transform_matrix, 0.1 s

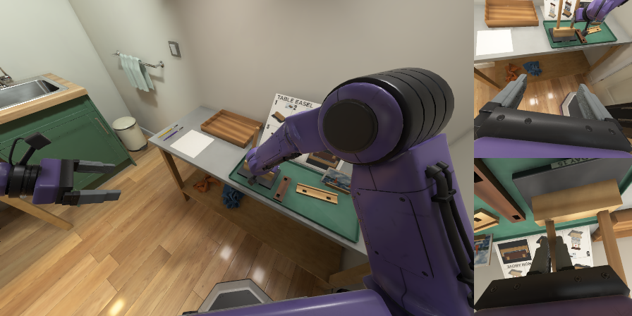R 573 -208 115, 56 -44 -71, 62 78 1, 15. L 407 296 287, 36 -67 -65, -87 -49 1, 94. Camera 130 -8 632, 68 -7 -73, -11 -99 0
right matrix: -0.552 0.620 0.558 0.573 0.441 0.785 -0.436 -0.208 -0.708 0.005 -0.706 0.115; gripper: 0.015
left matrix: 0.323 -0.873 0.365 0.407 -0.562 -0.487 -0.669 0.296 0.762 0.011 -0.648 0.287; gripper: 0.094

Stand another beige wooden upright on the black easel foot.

right matrix: -0.554 0.619 0.556 0.571 0.443 0.785 -0.433 -0.206 -0.705 0.006 -0.710 0.104; gripper: 0.000
left matrix: 0.323 -0.874 0.364 0.407 -0.562 -0.487 -0.669 0.296 0.762 0.011 -0.648 0.287
